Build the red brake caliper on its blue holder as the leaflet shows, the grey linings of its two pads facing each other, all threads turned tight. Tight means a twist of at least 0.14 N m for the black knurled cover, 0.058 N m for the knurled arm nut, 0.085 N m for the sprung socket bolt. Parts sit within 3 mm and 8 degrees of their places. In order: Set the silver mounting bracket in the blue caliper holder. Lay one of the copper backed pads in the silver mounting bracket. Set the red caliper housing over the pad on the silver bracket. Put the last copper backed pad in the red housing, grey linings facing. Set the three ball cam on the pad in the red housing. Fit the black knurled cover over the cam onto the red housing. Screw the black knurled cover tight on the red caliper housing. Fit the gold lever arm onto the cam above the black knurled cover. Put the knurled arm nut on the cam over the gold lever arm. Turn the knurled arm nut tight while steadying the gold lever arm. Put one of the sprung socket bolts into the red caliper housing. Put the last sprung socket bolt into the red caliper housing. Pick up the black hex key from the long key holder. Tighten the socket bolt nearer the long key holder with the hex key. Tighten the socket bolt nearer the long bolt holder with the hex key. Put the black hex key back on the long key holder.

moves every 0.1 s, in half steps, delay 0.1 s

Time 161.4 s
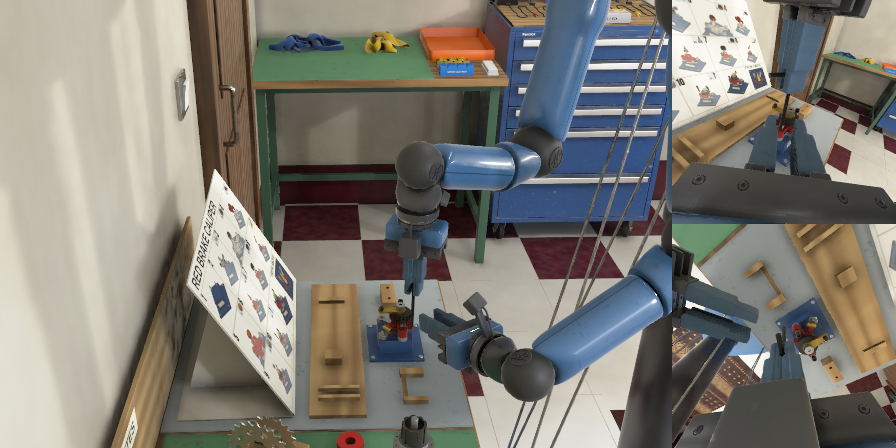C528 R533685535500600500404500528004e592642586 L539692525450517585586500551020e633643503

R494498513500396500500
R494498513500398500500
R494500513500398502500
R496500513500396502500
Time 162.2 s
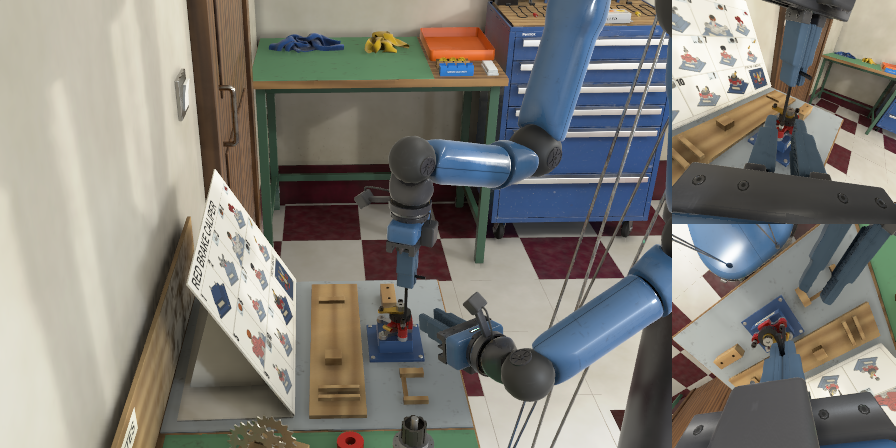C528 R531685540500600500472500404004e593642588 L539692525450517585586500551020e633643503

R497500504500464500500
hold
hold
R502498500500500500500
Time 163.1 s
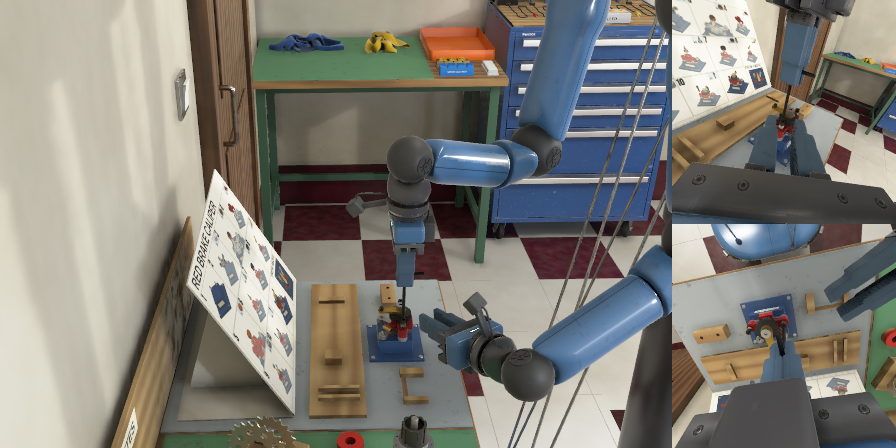C528 R530685541500600500501500400004e593642588 L539692525450517585586500551020e633643503

R500508500500508500500
R500504500500546500500
R500502500500586500500
R502500500500604500500
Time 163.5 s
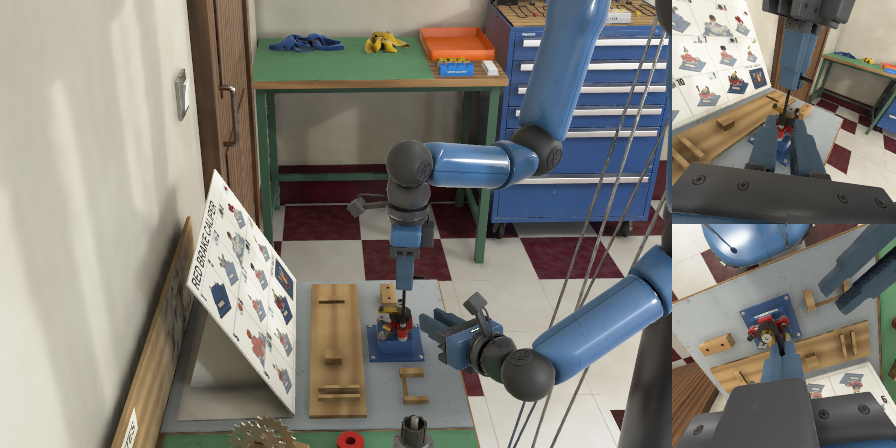C528 R530687542500600500477500403004e593643589 L539692525450517585586500551020e633643503

R502500500500608500500
R502500500500608500500
R502500500500608500500
R502500500500608500500
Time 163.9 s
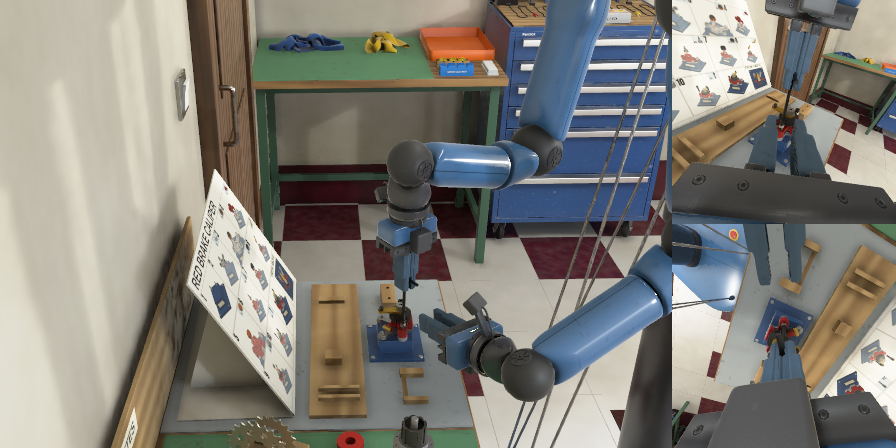C528 R530687542500600500413500451004e593643589 L539692525450517585586500551020e633643503

R502500500500606500500
R500500500500606498500
R500500500500608498500
R502500500500608500500
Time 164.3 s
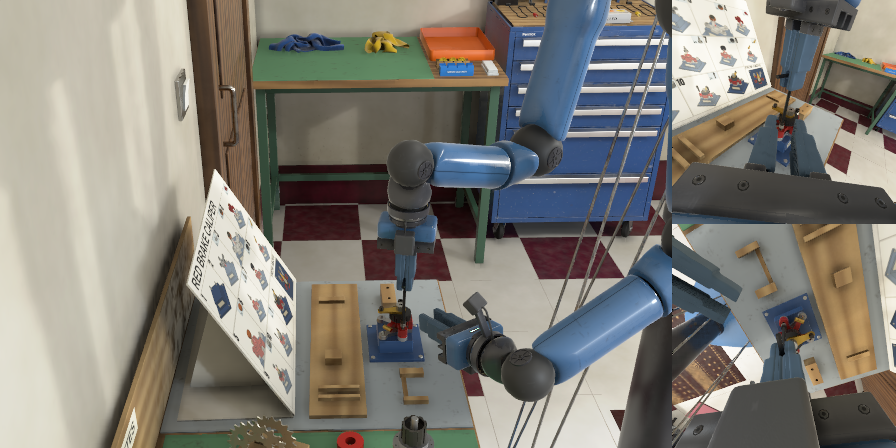C528 R530687541500600500405500530004e593643589 L539692525450517585586500551020e633643503

R502500500500608500500
R500500500500608500500
R500500500500608500500
R500500500500608500500
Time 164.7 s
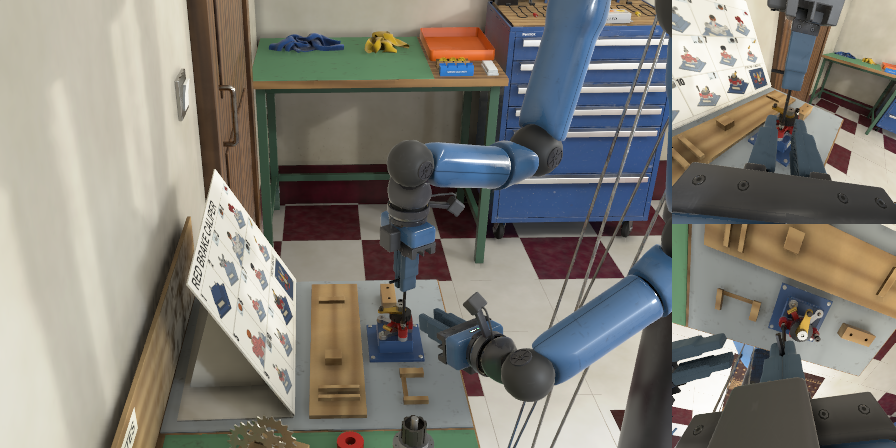C528 R531687541500600500458500591004e593643589 L539692525450517585586500551020e633643503

R500500500500608500500
R500500500500608500500
R500500500500608500500
R500500500500608500500
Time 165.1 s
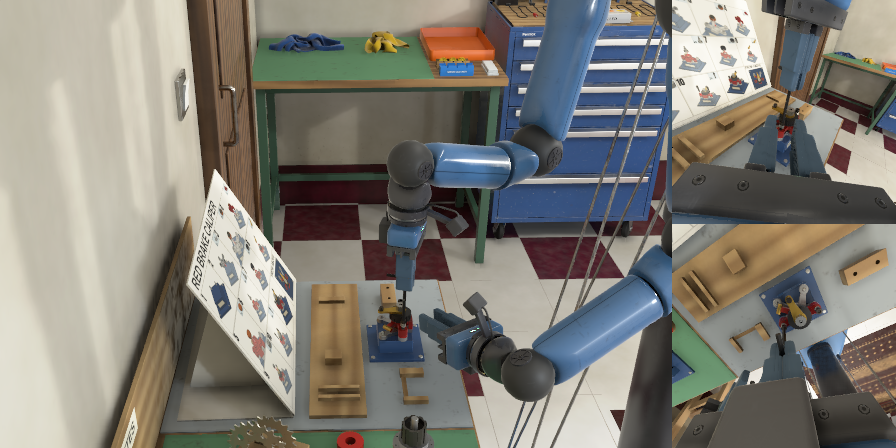C528 R530687541500600500538500592004e593643589 L539692525450517585586500551020e633643503

R500500500500608500500
R500500500500608500500
R500500500500608500500
R500500500500608500500
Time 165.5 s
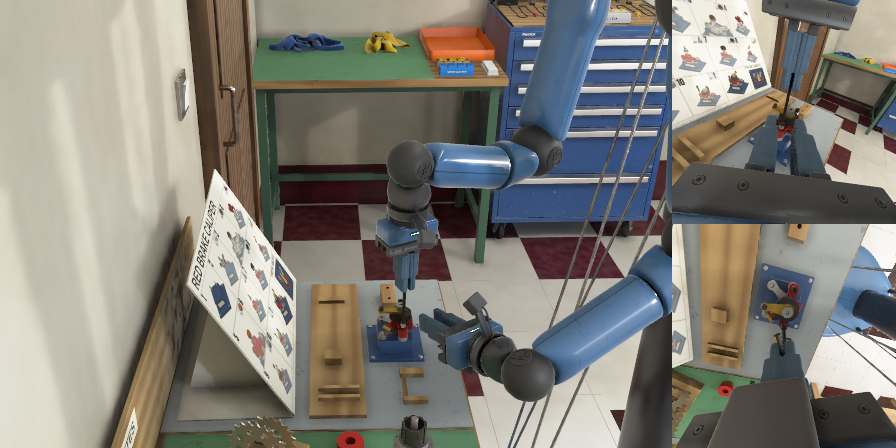C528 R530687541500600500594500534004e593643589 L539692525450517585586500551020e633643503

R500500500500608500500
R500500500500608500500
R500500500500600500500
R500500500500562500500
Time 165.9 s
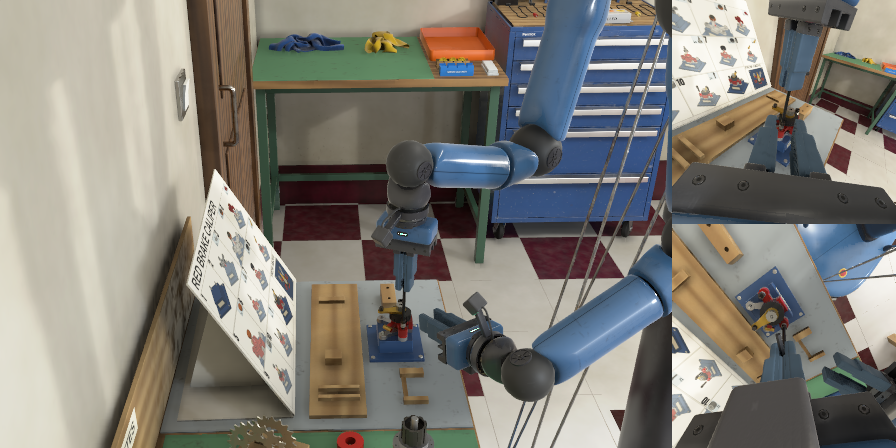C528 R530687541500600500589500454004e593643589 L539692525450517585586500551020e633643503

R500500500500522500500
hold
hold
R500500500500490500500
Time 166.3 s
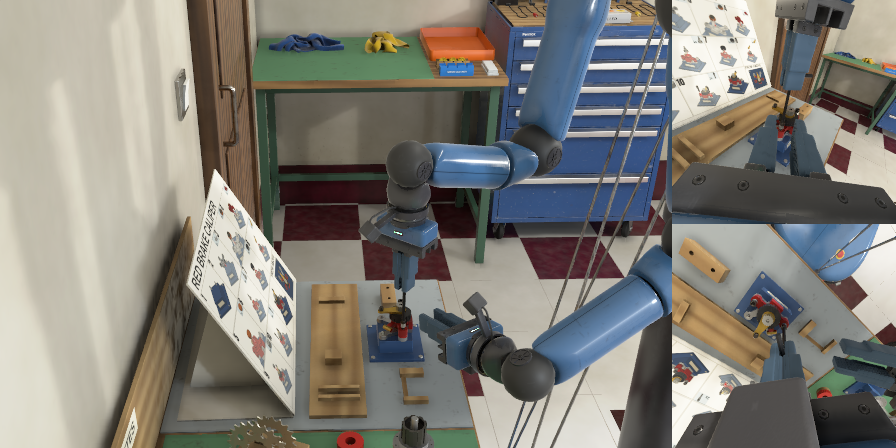C528 R530687541500600500579500439004e593643589 L539692525450517585586500551020e633643503

R500498500500480500500
R500492500500486500500
R500488500500488500500
R500490500500454500500
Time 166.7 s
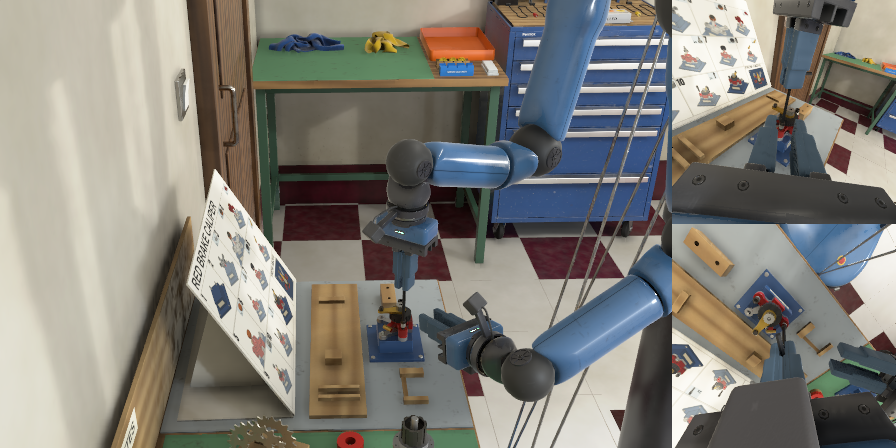C528 R530686541500600500585500447004e593643589 L539692525450517585586500551020e633643503

R500496500500416500500
R500500498500400500500
R500500498500396500500
R500500500500396500500
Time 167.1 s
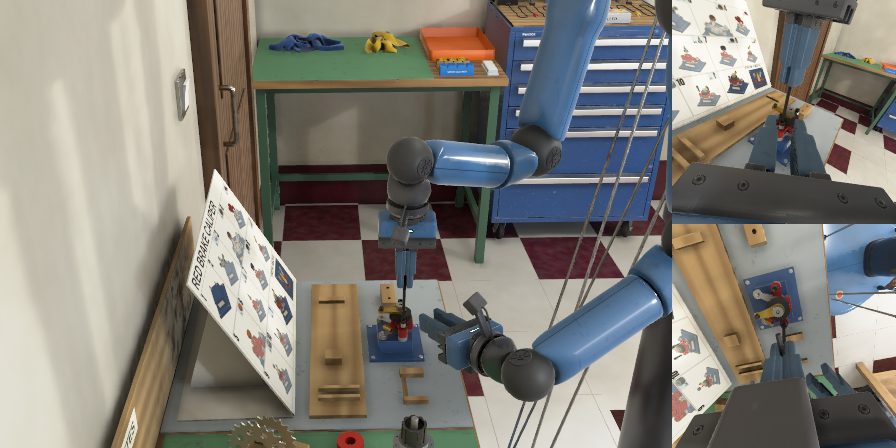C528 R530685541500600500600500507004e593642588 L539692525450517585586500551020e633643503

R502500500500396500500
R502500500500396500500
R502498500500396500500
R502498500500396498500
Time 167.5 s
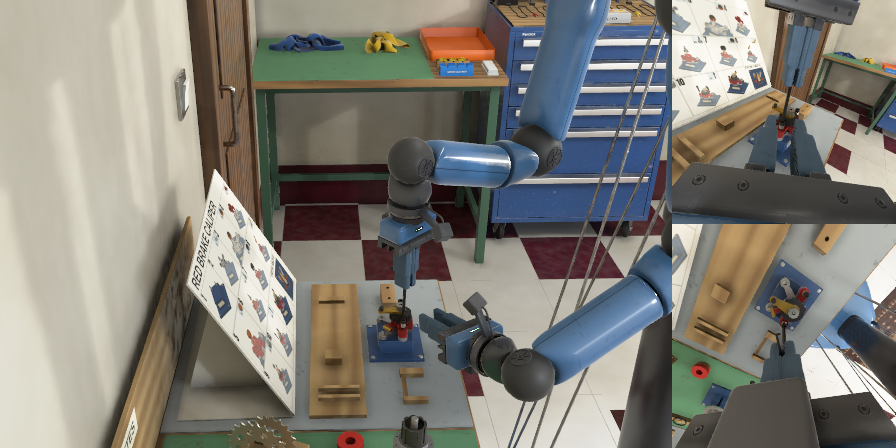C528 R530685541500600500564500576004e593643589 L539692525450517585586500551020e633643503

R500500500500396498500
R500500500500396500500
R500500502500396500500
R500500502500396500500
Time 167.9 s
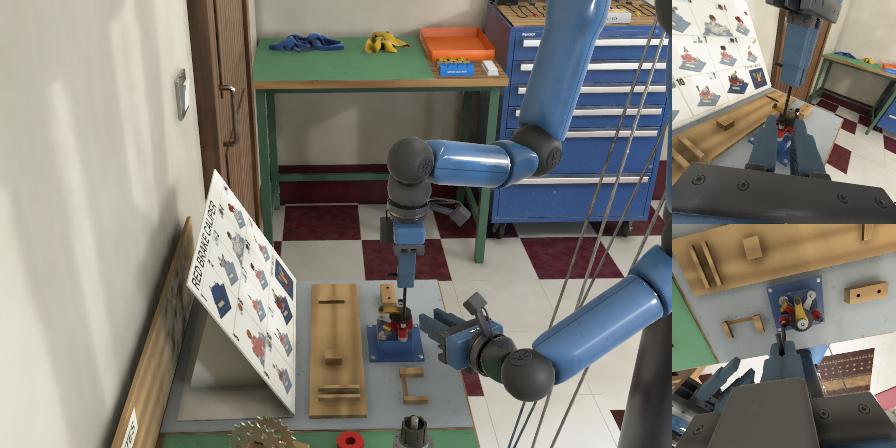C528 R531685541500600500490500600004e593643589 L539692525450517585586500551020e633643503

R500500500500396500500
R502500500500394500500
R500498500500394500500
R500498502500396500500
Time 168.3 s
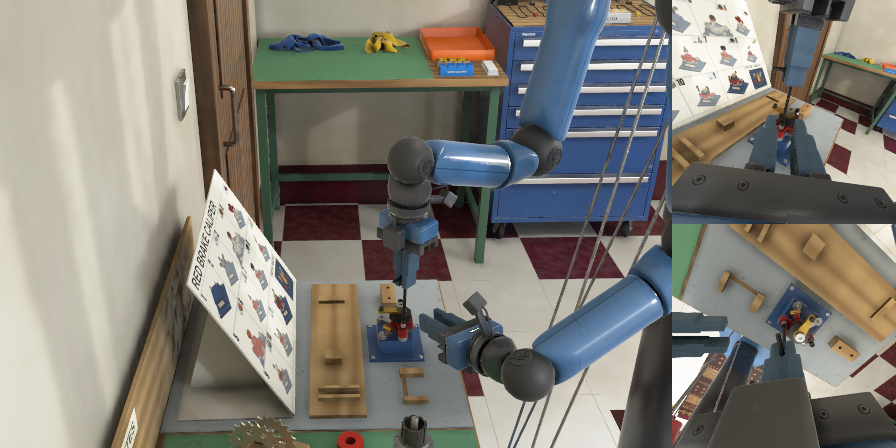C528 R531685541500600500421500562004e593643589 L539692525450517585586500551020e633643503

R500500502500396500500
R500500500500396500500
R500500500500396500500
R500500500500396500500
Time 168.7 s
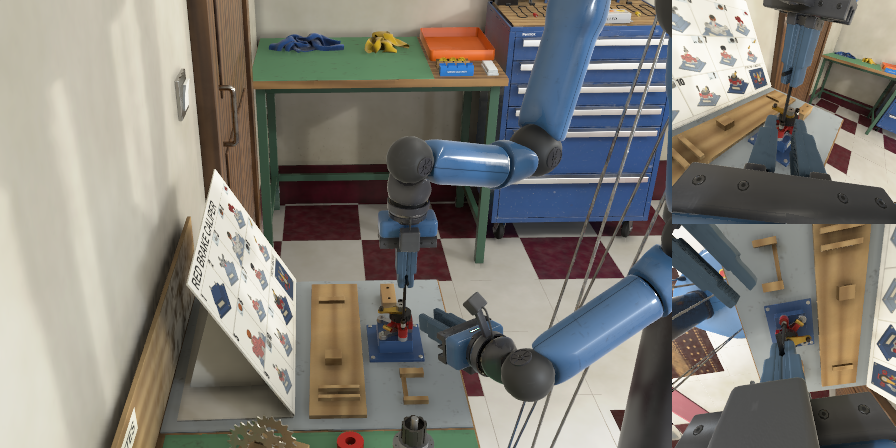C528 R530685542500600500401500487004e593643589 L539692525450517585586500551020e633643503

R500500500500396500500
R498498500500396500500
R498498500500394500500
R500500500500396500500
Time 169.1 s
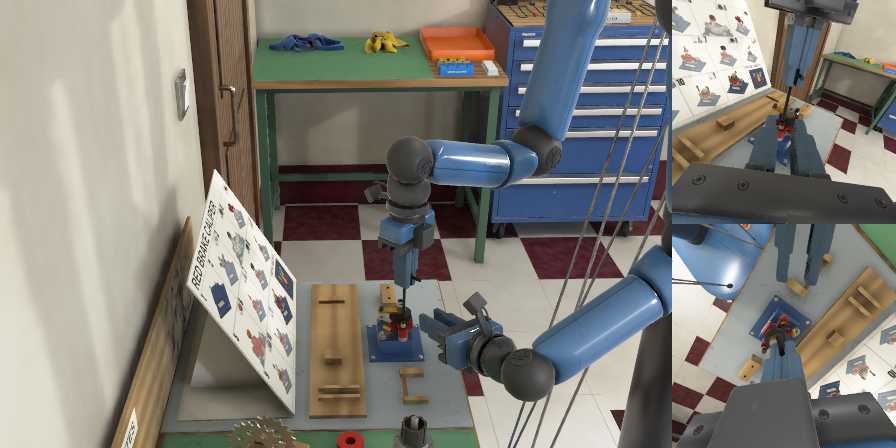C528 R530685542500600500441500419004e593643589 L539692525450517585586500551020e633643503

R500500500500404500500
R500502500500440500500
R500506500
R500508500500496500500
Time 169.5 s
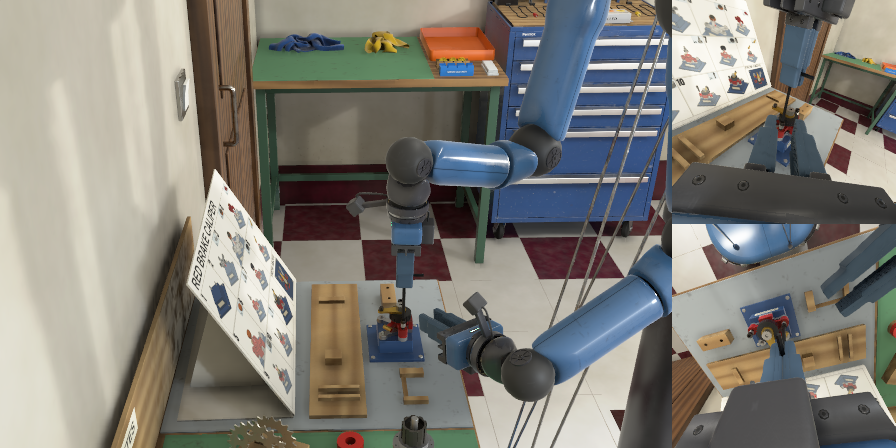C528 R530686542500600500492500400004e593642588 L539692525450517585586500551020e633643503

R502506500500506500500
R500504500500546502500
R500502500500586500500
R500500500500602500500
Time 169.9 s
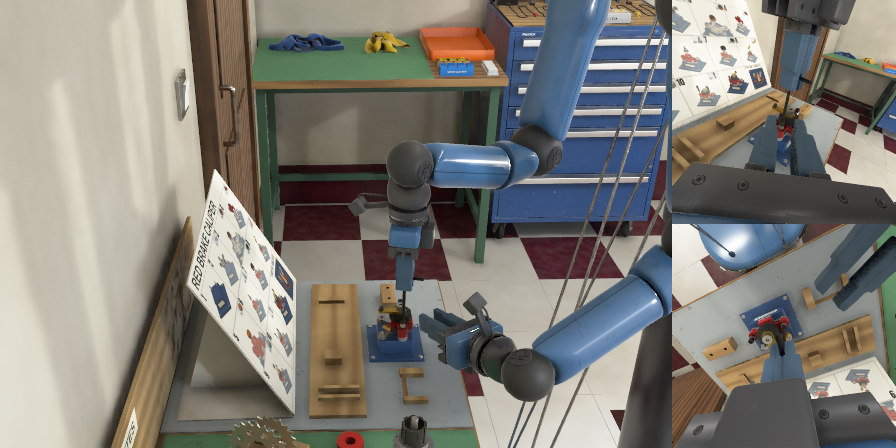C528 R530687541500600500470500405004e593643589 L539692525450517585586500551020e633643503

R502500500500606500500
R502500500500606500500
R502500500500606500500
R502500500500606500500
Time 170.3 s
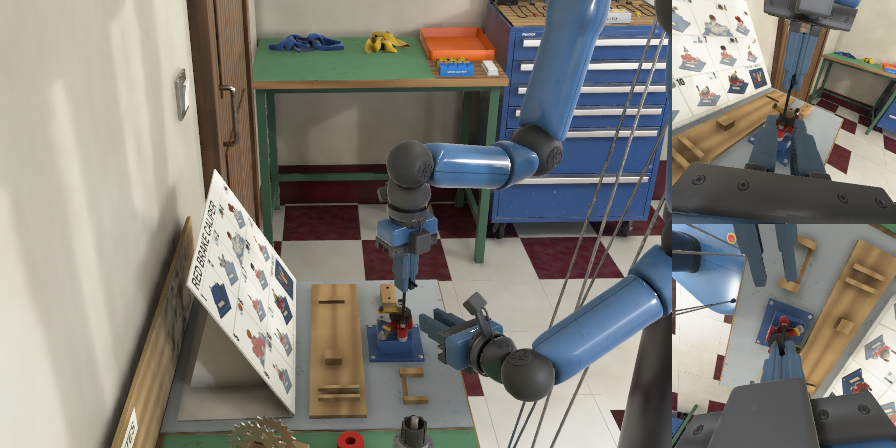C528 R530687542500600500410500456004e593643589 L539692525450517585586500551020e633643503

R502500500500608500500
R502500500500608500500
R500500500500606500500
R500500500500606500500
